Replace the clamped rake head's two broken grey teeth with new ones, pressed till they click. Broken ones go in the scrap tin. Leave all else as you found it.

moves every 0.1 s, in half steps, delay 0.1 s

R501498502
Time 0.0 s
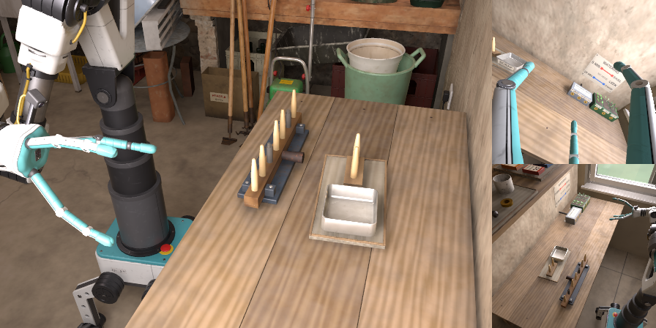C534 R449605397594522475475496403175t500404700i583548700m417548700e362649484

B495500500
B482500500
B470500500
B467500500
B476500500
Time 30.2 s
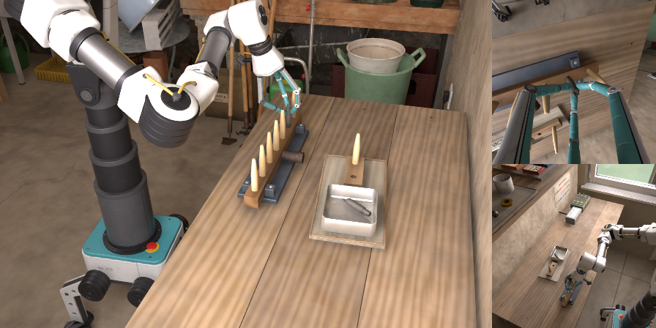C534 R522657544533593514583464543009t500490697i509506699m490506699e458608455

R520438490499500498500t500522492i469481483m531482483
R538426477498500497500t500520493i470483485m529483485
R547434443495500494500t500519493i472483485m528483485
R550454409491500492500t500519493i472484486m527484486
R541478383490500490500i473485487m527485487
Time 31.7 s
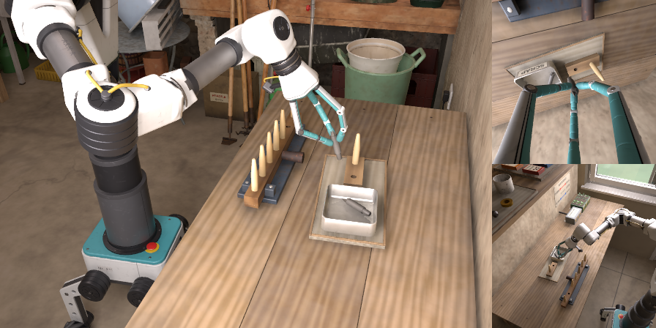C534 R545644479552586499575456549010t500489698i509506699m490506699e436593425

R526530397e459492475
R522548415
R519562434
R513570451497500500500
R510570463
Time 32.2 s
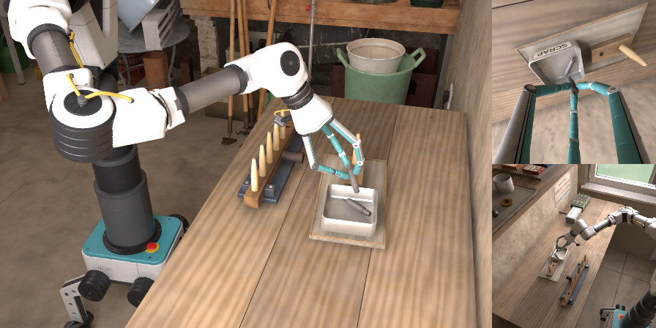C534 R551654460554584497574455550010t500489698i509506699m490506699e429594422

R506560478
R503546490
R502526499
R498510501
Rt500517494
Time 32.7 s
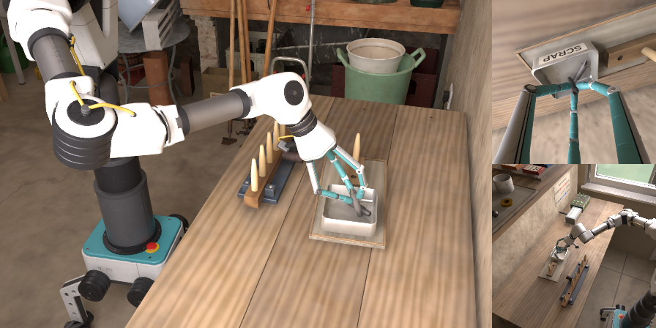C534 R552664457554584497574455551010t500489698i509506699m490506699e429597423

hold
hold
Rt500513496i480489492m520489491
Rt500504499i493496498m507496498
Rt500499500i501500500m499500500
Rt500499500i501501500m499501500
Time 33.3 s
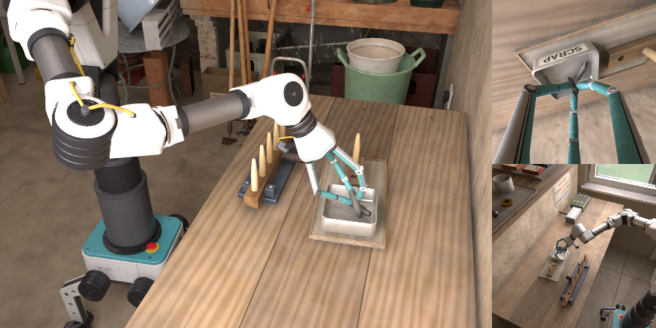C534 R552664457554584497574455551012t500487699i511506700m489506699e429597423

Rt500499499i501501499m499501499
Rt500498500i501501500m499501500
Rt500494500i506504500m495503500
Rt500491501i508505500m492504501
Ri507504500
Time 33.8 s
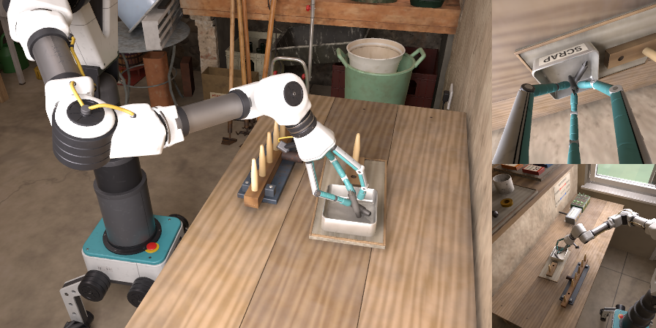C534 R552664457554584497574455551026t500481699i517510699m483510699e429597423

hold
R500496503
R502484509501500502500t500499500i501500500
R502470516
R507444530505500504500
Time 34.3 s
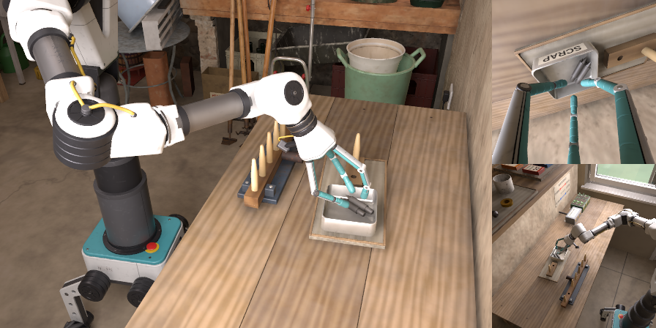C534 R552662458553585497574455551034t500476699i520512699m480511700e429597423

R509426543508500507500
R515412561511500512500
R517416577512500516500e564464523
R523428592515500517500e575468534
R527446604516500518500
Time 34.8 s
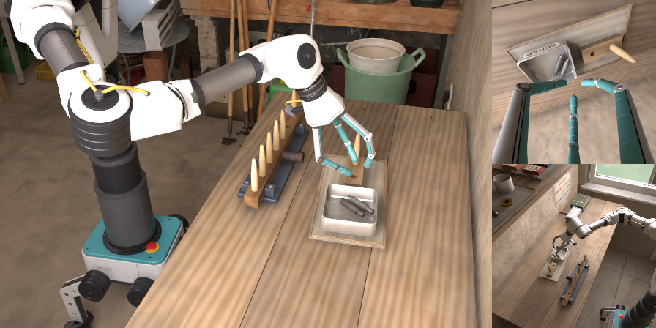C534 R555647471546589503577458547034t500476699i521512699m480511700e440591427

R528470613516498518500
R528486616515498517500
R526498613512500513500
R523500602508500511500
R516502580506500508500
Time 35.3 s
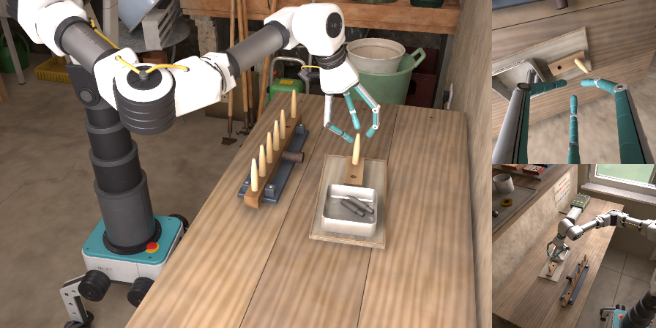C534 R560644493536592512582462544034t500476699i521512699m480511700e453590437

R511502556
R504500529
R501498514
hold
hold
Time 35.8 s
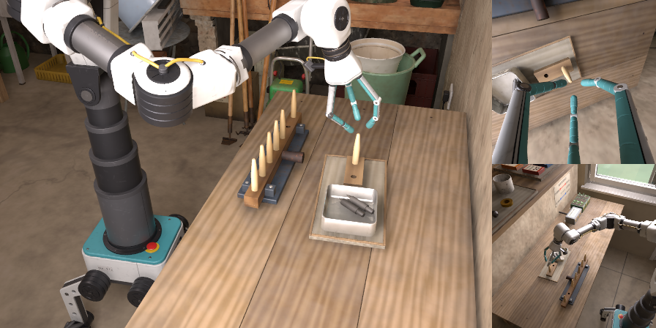C534 R562644502534593514583464543034t500476699i521512699m480511700e460591444

R498512501t500501500i497499499m503499499
R497528502t500508498i489494497m511494497
R497550502t500502499i497499499m503498499e492518499
R497564502t500508498i490494497m510494497
R498568501t500497502i505503502m494503502
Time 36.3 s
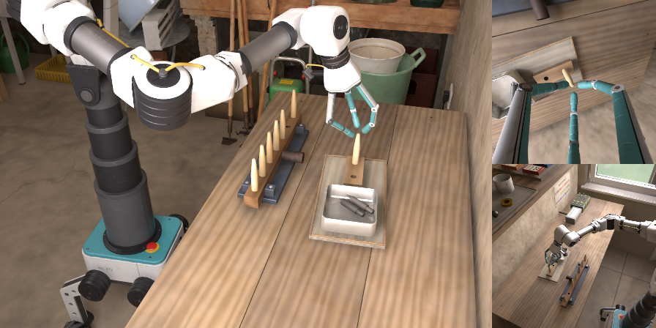C534 R562652502534593514583463543020t500481698i514508697m487508698e459593445

R498564501
R500552503
R500538503t500498500
R500522503
R498510504
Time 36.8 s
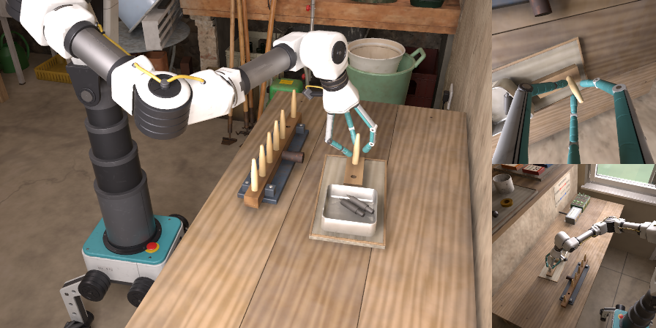C534 R562663502534593514583463543030t500478700i518511699m481511700e457598446

hold
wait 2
Rt500503500i498498500m503499500
Rt500508500i493496500m508496500
Rt500504500i498499500m502499500
Rt500506498i492495497m508495497
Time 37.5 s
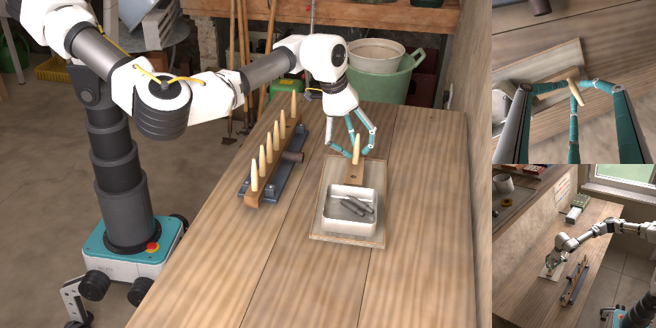C534 R562663502534593514583463543020t500483699i514508699m486508700e457599446

Rt500502500i498499500m502499500
Rt500504501i497498501m503498501
Rt500501500i498499500m502499500
Rt500508496i487493494m513492494
Rt500515493i478487489m522487489
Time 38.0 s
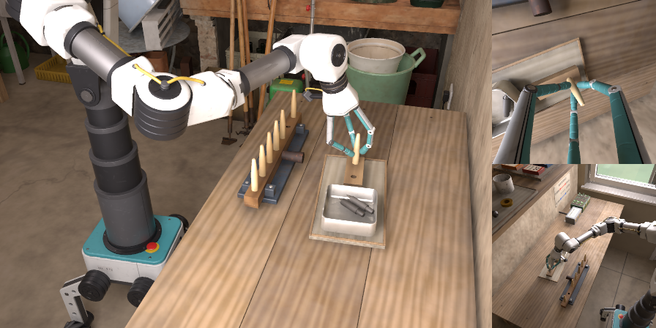C534 R562663502534593514583463543014t500486699i511507699m489507700e457598446

Rt500517493i477487489m524487488
R500494503m523488489
R500482503
R500466503
R497450502
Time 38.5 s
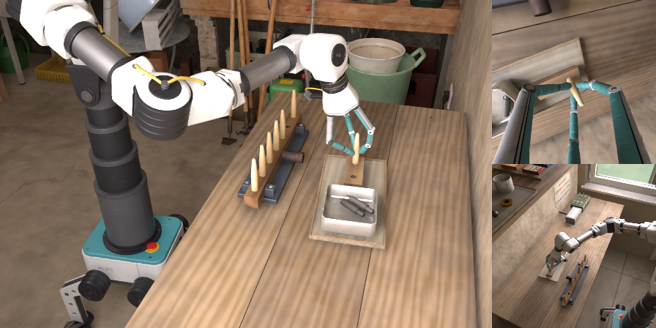C534 R562662502534593514583464543010t500488697i510506698m490506698e458598446

R493438508
R481430521
R467428539498500501500
R447440563498500504500e510478500
R434458583498500507500
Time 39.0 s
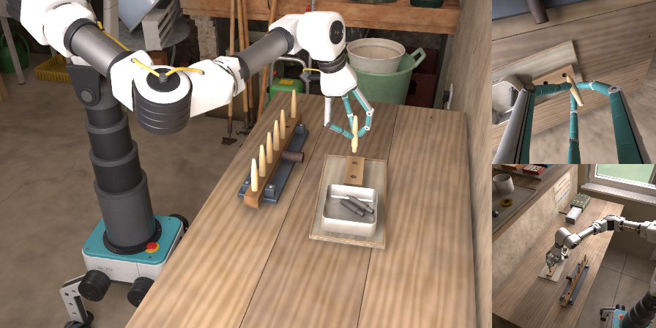C534 R558649506534593514583464543010t500488697i510506698m490506698e459593445

R425476597496500508500
R424488603496500508500
R422494604496500508500
R423498601498500507500
R422504597498500507500
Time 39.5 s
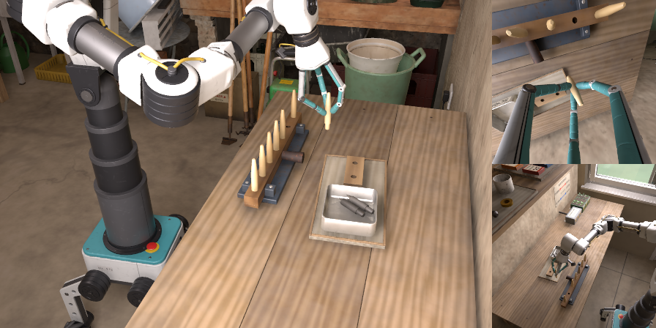C534 R542645526529595512584469544010t500488697i510506698m490506698e463594451

R422510590498500507500
R423518574
R429524559e499520516
R442526540
R457520526
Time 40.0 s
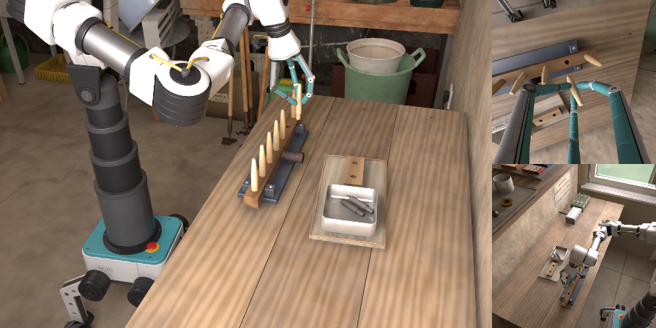C534 R528648541526596510585472544010t500488697i510506698m490506698e465598456

R473514515t500514495i477488489m523488489
hold
hold
hold
R498504501502500499500
R501512502502500496500
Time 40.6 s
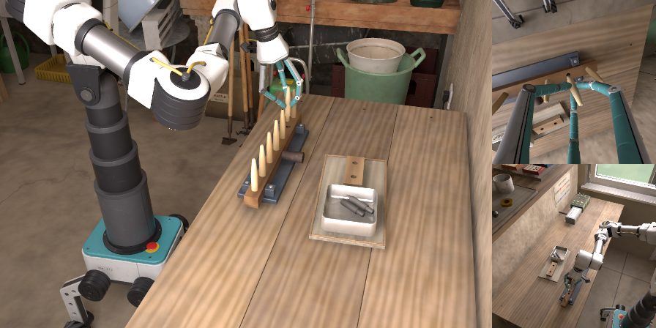C534 R522651544526596510585472544010t500488697i510506698m490506698e464600457

R501516502
R501516502502500496500
R500516503
R497516502
R498512501
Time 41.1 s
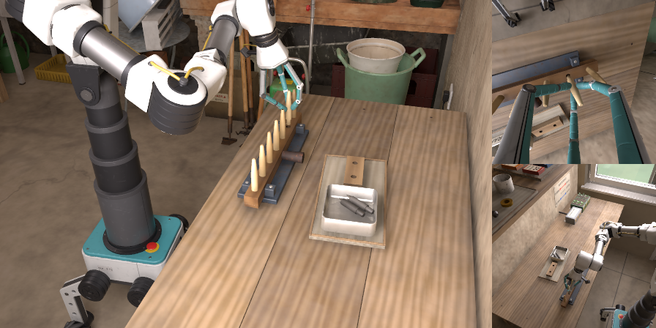C534 R523655544528595512585470543010t500488697i510506698m490506698e462603456

R498510501
R498510501
R500510503498500501500
R502508503495500511500
R504506505490500520500
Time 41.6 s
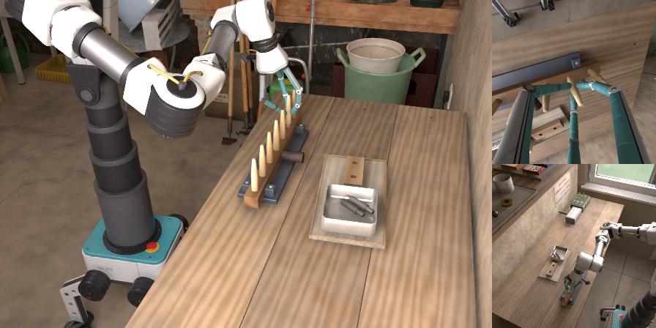C534 R523657544527595512585470544010t500488697i510506698m490506698e462603456

R506504505487500529500
R506504505486500535500
R505504506486500535500m524489488
R502502506488500531500
hold
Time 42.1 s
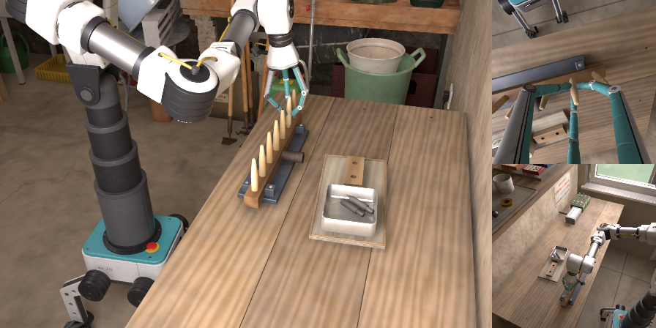C534 R523658544507600503589493545010t500488697i509506698m491505697e470598467

R498500501495500511500
hold
Rm523489490
hold
hold
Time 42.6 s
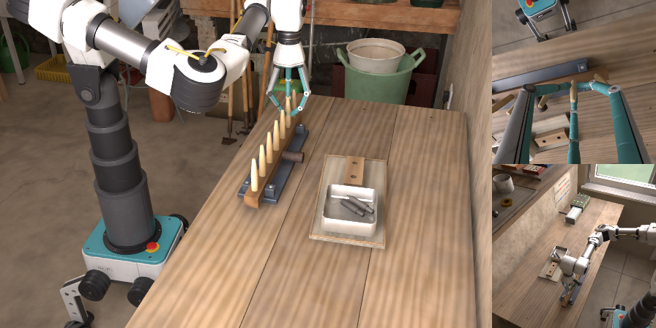C534 R523658544500600500589500545010t500488698i510505698m491505697e471598469

R498506501t500527488i462480478m537480479
R500512503t500543477i445470459m554470460
R500520503t500545475i443469456m556469457
R497524502i444468456m557469457
R497528502
R496530501t500542477i444467456
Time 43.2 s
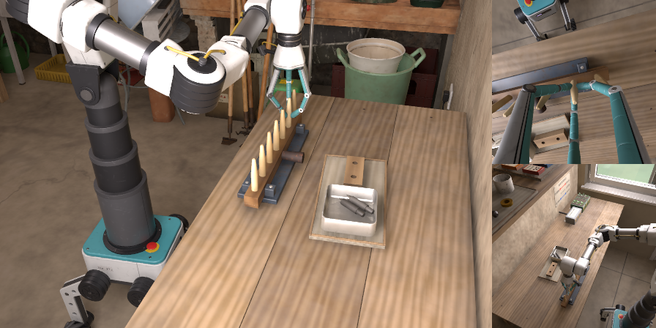C534 R523661545500600501589499545008t500490696i509506697m491506696e471599469

R498528501
R498530501t500545474i445467458m555467458
R498530501
hold
R497516500
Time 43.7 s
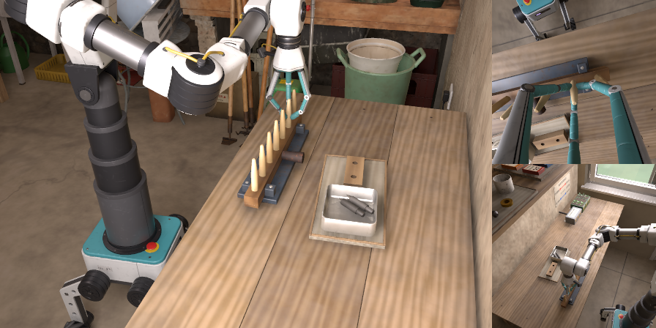C534 R523661545501600501589499545008t500489695i509505696m491505696e471599469

R496506501
R496498501
R496494501
R496492501
hold
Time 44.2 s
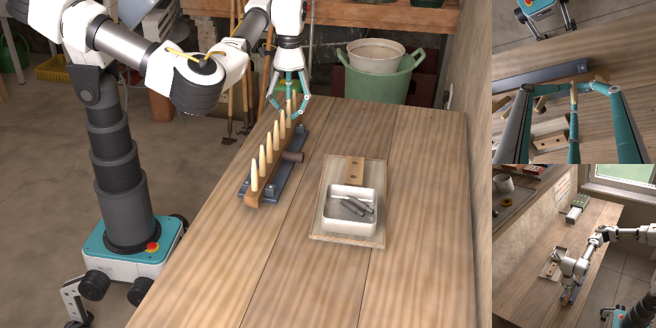C534 R523661545500600500589500545008t500490695i509505697m491506696e471599469

hold
hold
hold
R497498502
hold
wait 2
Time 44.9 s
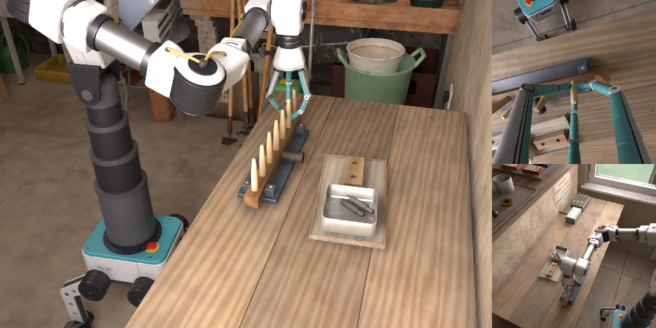C534 R523661545500600500589500545008t500490695i509505697m491506696e471599469

R498498501500500500500
hold
hold
hold
R498498501500500500500
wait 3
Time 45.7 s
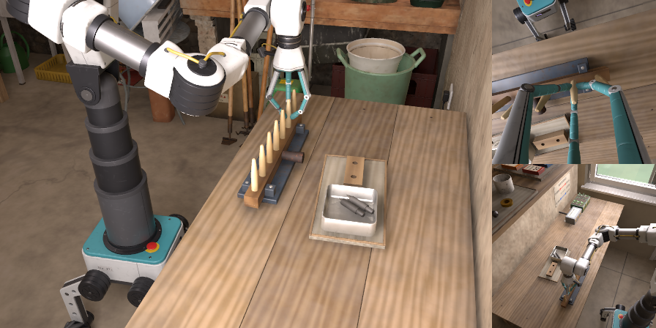C534 R523661544501600501589499545008t500490695i509506697m491506697e471599468

Rt500537482i453473469m547473469
Rt500515494i480489491m519489491
Rt500499500i500500501m500500501
Rt500499500i501500500m499500500
Rt500498500i501500500m499500500
Rt500498500i501500499m499500499
Rt500497500i502501500m498501500
Ri502501500m498501500
Rt500500499i501501500
Rt500498502i505503501m495503501
R498496504t500495503i505503501m494503501
R500484503t500494504i505503502m494503502
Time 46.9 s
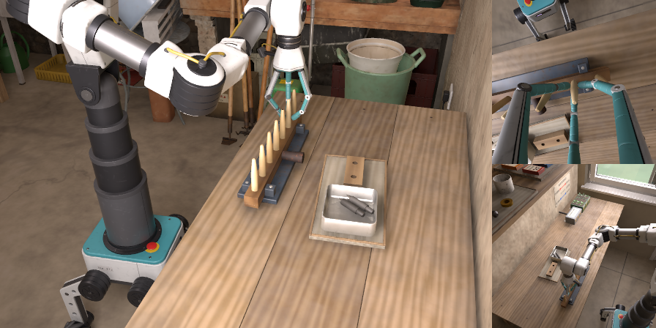C534 R523661544500600501589499545022t500483696i516509698m485509698e471599469

R500468503t500495502i503502501
R500442503m498501501e511466495
R497422502500500497500t500498500i501501500e515440484
R496408501505500486500i501500500m499500500e507434462
R492406499509500476500e493452450
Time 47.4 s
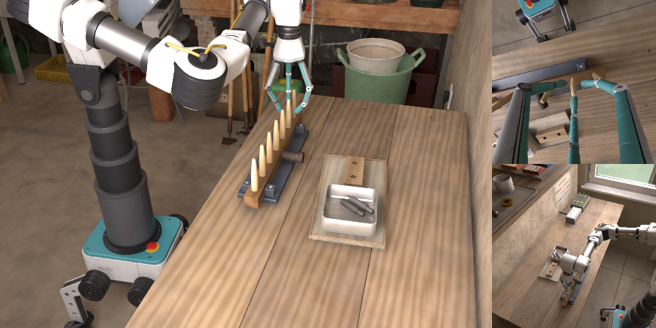C534 R523653545501600501589499545033t500477699i520512699m480512699e472594468

R488410497514498468500
R485418496514500465500
R485426496512500466500
R484432499512500469500
R486444498509500476500
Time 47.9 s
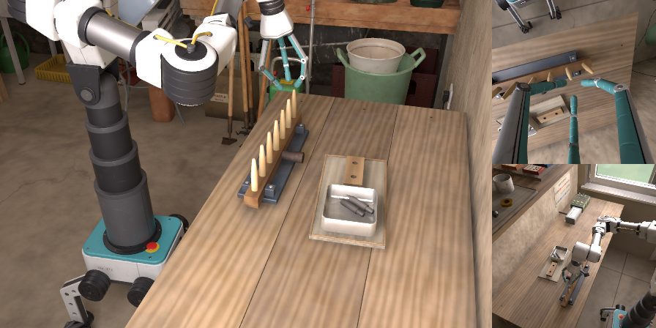C534 R522633544525596510586473544034t500476699i520512699m480512699e468587455

R490456500508500484500
R494472499504500492500
R497486502
hold
hold
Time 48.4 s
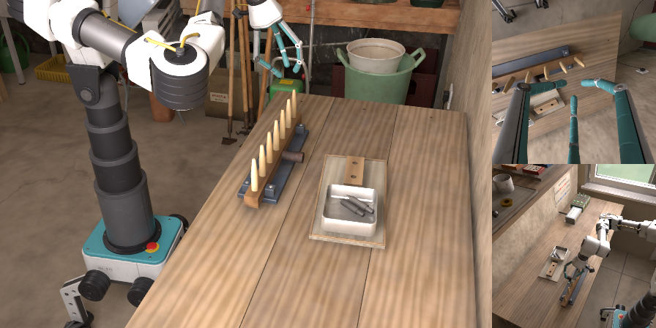C534 R521626544534593515583463543034t500476699i521512699m480512699e466586452

hold
hold
hold
hold
hold
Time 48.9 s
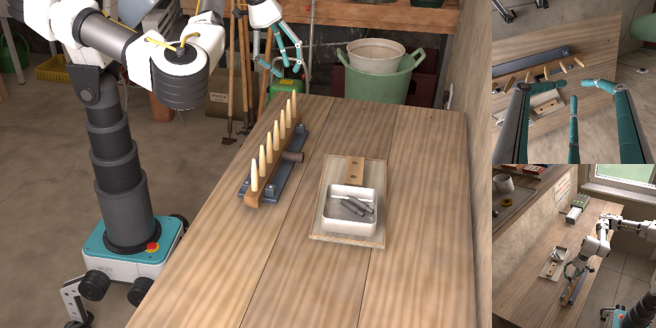C534 R521626544534593514583463543034t500476699i521512699m480512699e467586452

hold
hold
hold
hold
hold
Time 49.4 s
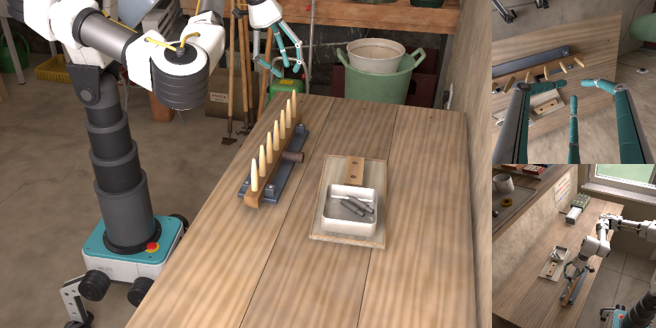C534 R521626544534593514583463543034t500476699i521512699m480512699e467586452

done
